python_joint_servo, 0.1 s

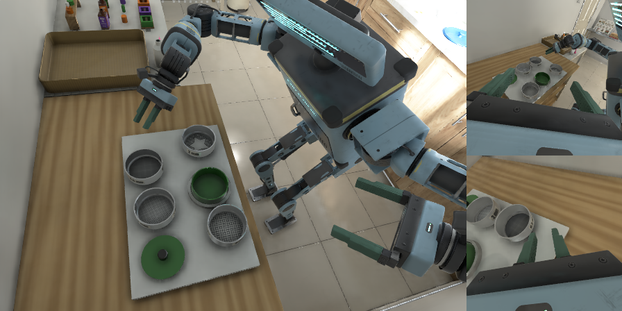R joints 118 46 -80 107 -122 55 40, 649 -140 105, 66 38 -65, 49 -87 -1, 30. L joints 87 114 -30 109 -9 65 -61, 387 388 365, 47 -82 -32, -88 -48 -5, 110. Torso joints 294. Camera 700 451 771, -33 -47 -82, -90 42 13
right.servo_j([2.057, 0.799, -1.394, 1.867, -2.121, 0.958, 0.691])
right.gripper.move(0.030)
left.servo_j([1.514, 1.993, -0.515, 1.896, -0.157, 1.133, -1.073])
left.gripper.move(0.110)
torso.move(0.294)

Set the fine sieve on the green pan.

right.servo_j([2.061, 0.732, -1.395, 1.799, -2.107, 0.959, 0.662])
left.servo_j([1.514, 1.992, -0.516, 1.895, -0.157, 1.133, -1.074])
